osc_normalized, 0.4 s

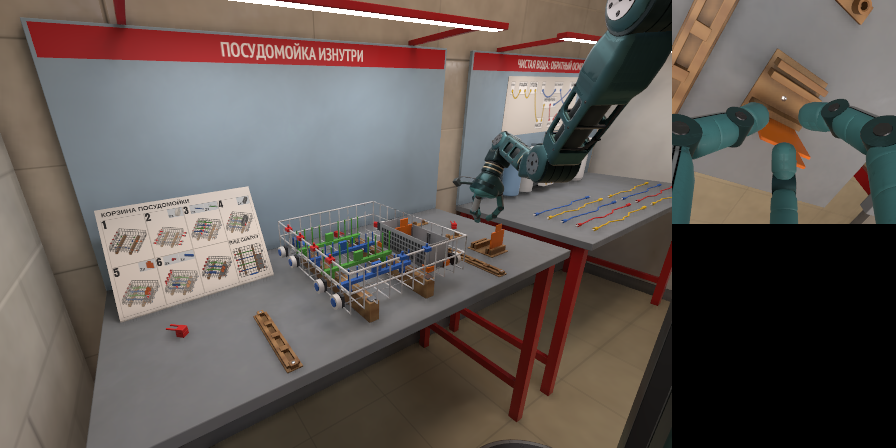R 367 -382 137, 10 -25 -96, -30 -93 21, 25, tips 0 -21 152, 18 10 152, -18 11 152. Base. Camera 135 744 505, 57 -75 -34, -81 -59 -4

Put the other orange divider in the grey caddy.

[-0.129, -0.090, 0.030, 0.195, -0.001, -0.427, 0.65, 0.000, 0.000, 0.000, 0.000, 0.000, 0.000, 0.000, 0.000, 0.000, 0.000, 0.000, 0.000]
